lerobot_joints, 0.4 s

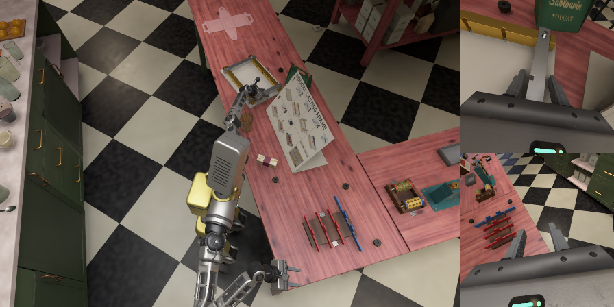R joints 64 83 -37 138 -111 67 45, 434 -267 1215, 83 18 -53, 21 -98 0, 46. L joints 132 121 -102 33 -80 49 -57, 74 893 974, 55 57 -61, 72 -70 0, 46. Torso joints 471. Base. Camera 246 -474 2547, -16 47 -87, 97 26 -3
{"right_j1.pos": 64.4, "right_j2.pos": 83.5, "right_j3.pos": -36.9, "right_j4.pos": 137.8, "right_j5.pos": -110.8, "right_j6.pos": 67.5, "right_j7.pos": 45.2, "right_grip.pos": 42, "left_j1.pos": 131.8, "left_j2.pos": 121.0, "left_j3.pos": -101.7, "left_j4.pos": 32.5, "left_j5.pos": -80.3, "left_j6.pos": 49.0, "left_j7.pos": -56.7, "left_grip.pos": 42, "t1.pos": 471.4, "forward.pos": 0.0, "left.pos": 0.0, "turn_left.pos": 0.0}

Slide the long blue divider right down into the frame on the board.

{"right_j1.pos": 64.2, "right_j2.pos": 83.6, "right_j3.pos": -37.0, "right_j4.pos": 137.9, "right_j5.pos": -111.0, "right_j6.pos": 67.2, "right_j7.pos": 45.3, "right_grip.pos": 42, "left_j1.pos": 121.2, "left_j2.pos": 123.3, "left_j3.pos": -93.1, "left_j4.pos": 43.5, "left_j5.pos": -83.3, "left_j6.pos": 53.0, "left_j7.pos": -47.2, "left_grip.pos": 42, "t1.pos": 472.6, "forward.pos": 0.0, "left.pos": 0.0, "turn_left.pos": 0.0}
